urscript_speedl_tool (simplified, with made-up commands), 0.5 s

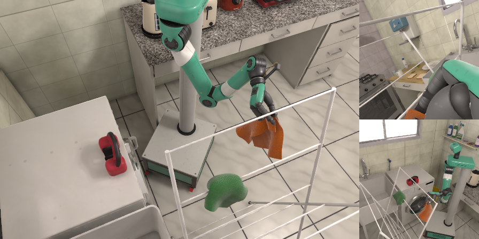R 398 1005 674, 53 53 -67, -70 -18 -69, 0, tips 26 38 153, 26 60 154, 9 56 79. Camera 2288, 0 83 56, 100 0 0

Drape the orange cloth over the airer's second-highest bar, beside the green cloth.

speedl(in_tool([0.000, 0.000, 0.000, 0.00, 0.00, 0.00]), a=5)
rq_move(255)
set_thumb([0.000, 0.000, 0.000])
set_index([0.000, 0.000, 0.000])
set_middle([0.000, 0.000, 0.000])
